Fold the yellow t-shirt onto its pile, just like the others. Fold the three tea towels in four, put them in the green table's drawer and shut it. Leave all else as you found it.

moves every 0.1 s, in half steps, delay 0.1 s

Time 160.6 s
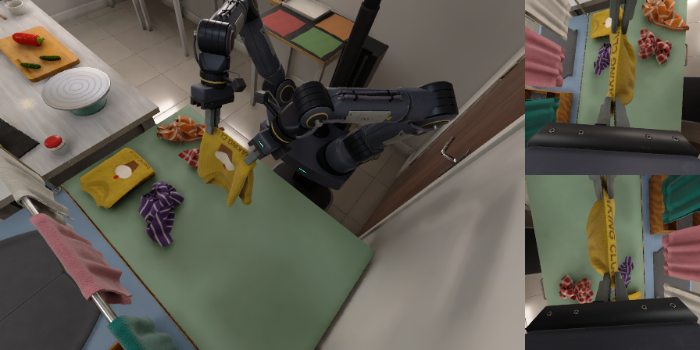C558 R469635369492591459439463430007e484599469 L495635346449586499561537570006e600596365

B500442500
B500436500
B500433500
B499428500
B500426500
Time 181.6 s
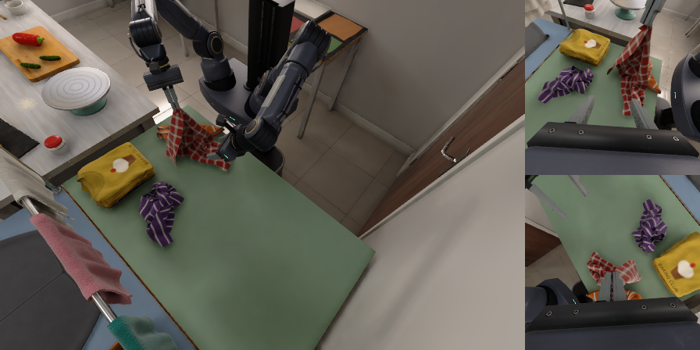C558 R435655412526590465409510459002e401607509 L470669378438571534544496590066e540602424

R494408501478480489500 L490488507506508511500
R491408500478484489500 L490488510504508512500
R489408501480486488500 L490488510504508512500
R489404501479486486500 L488488511506508511500
R487404500479486486500 L489488508506508511503
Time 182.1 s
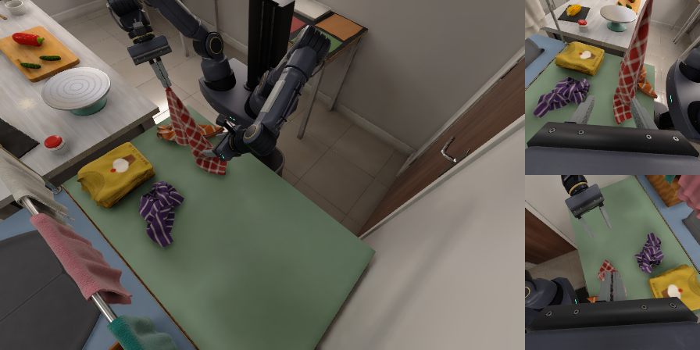C558 R433631411540579454418508443002e399607513 L467666379434563541551497586066e540603421

R485408501480488488500 L489490508505508509500
R485408501478488489500e489512488 L490490507505508509500
R485406501477488487500 L489488508504508512500
R485404501479488486500 L489488508504508512500
R488404502479488486500 L490488510506508511500
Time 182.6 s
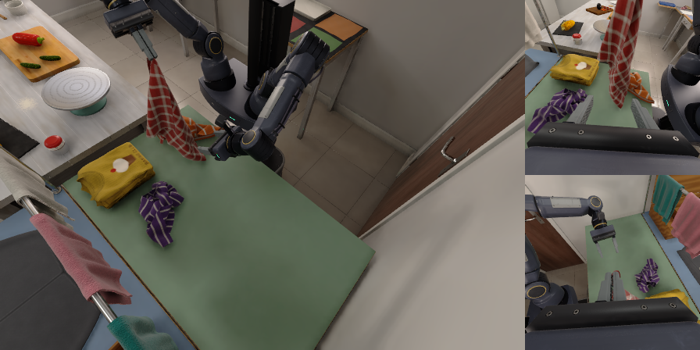C558 R429607411554564445426505433002e397609510 L464663381432555548557498582069e539606417

R488406502480486488500 L491488509506508511500
R486406503477486487500 L490488507506508511500
R486410503480488488500 L490490507503508510500
R490444503487494493500 L495492507503506505500
R499478503
